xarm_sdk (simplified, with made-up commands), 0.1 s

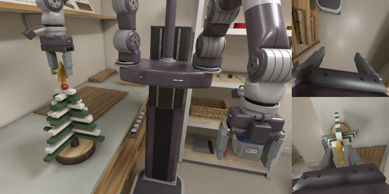R 344 -346 368, 0 0 -100, -4 -100 0, 49. L 499 246 240, 0 0 -100, 0 100 0, 94. Base. Camera 867 78 531, -90 -19 -39, -21 98 2
right.set_servo_cartesian([344.0, -345.5, 368.3, 179.8, 0.1, -2.5])
right.set_gripper_position(444)
left.set_servo_cartesian([498.9, 246.3, 239.7, 180.0, -0.1, 180.0])
left.set_gripper_position(850)
base.move(0.0, 0.0, 0.0)

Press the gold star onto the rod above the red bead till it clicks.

right.set_servo_cartesian([342.2, -346.1, 367.5, 179.8, 0.2, -2.5])
right.set_gripper_position(449)
left.set_servo_cartesian([499.0, 246.2, 239.2, 180.0, -0.2, 180.0])
